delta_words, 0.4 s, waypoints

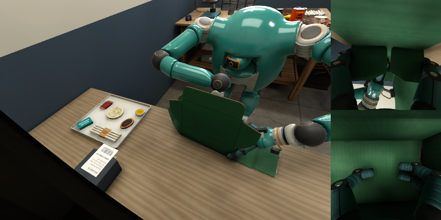R 125 570 461, -24 94 -25, -83 -7 55, 47, tips 0 -32 130, 12 32 131, -12 32 130. L 242 551 394, -64 64 42, -54 0 -84, 126, tips 0 86 138, 12 -75 145, -12 -83 140. Base. Camera 576, -6 67 74, 100 8 0

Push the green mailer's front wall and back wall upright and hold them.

R right 5 up 5 away 6 tipnear 1 cw 1 tipright 2 open 3t500497502i500500500m500500503 L left 3 down 2 tipaway 0t500499500i500500501m500500501 B500500500
